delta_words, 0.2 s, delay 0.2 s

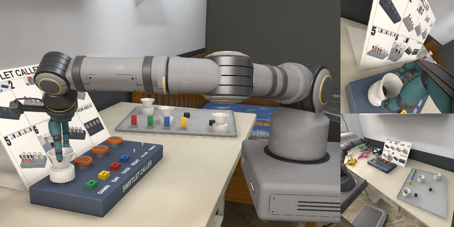R -239 285 781, 0 100 0, -17 0 99, 54, tips 12 5 105, 21 73 106, 6 72 106. Base. Camera 395, 0 24 97, 100 -1 0

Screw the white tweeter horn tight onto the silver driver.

R right 1 ccw 40 open 13t501494500i499506500m500507499 B500500500
